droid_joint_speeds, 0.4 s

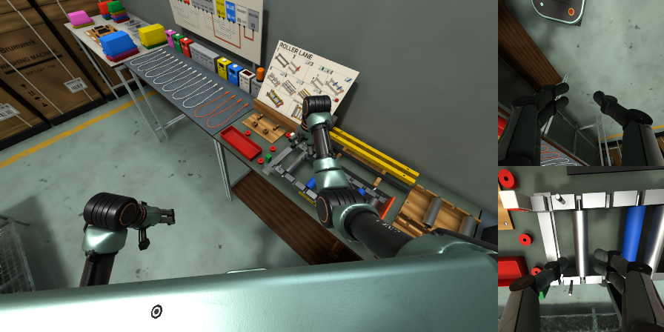R joints 34 3 75 2 -109 138, 584 -260 119, 0 -1 -100, -76 -65 1, 38, tips 0 -28 146, 12 27 146, -12 27 146. L joints -19 19 140 17 -107 -66, 331 270 129, 21 0 -98, -15 99 -3, 36, tips 0 27 145, 12 -26 146, -12 -26 147. Torso joints 891. Base. Camera 124 -5 731, 55 -5 -83, -8 -100 0

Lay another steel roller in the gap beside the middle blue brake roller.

[-0.01, 0.03, 0.03, 0.03, -0.01, 0.00, 0.70, 0.000, 0.000, 0.000, 0.000, 0.000, 0.000, 0.000, 0.000, 0.000, 0.00, -0.09, 0.02, -0.08, -0.04, -0.07, 0.71, 0.000, 0.000, 0.000, 0.000, 0.000, 0.000, 0.000, 0.000, 0.000, 0.000, -0.012, -0.022, -0.044]
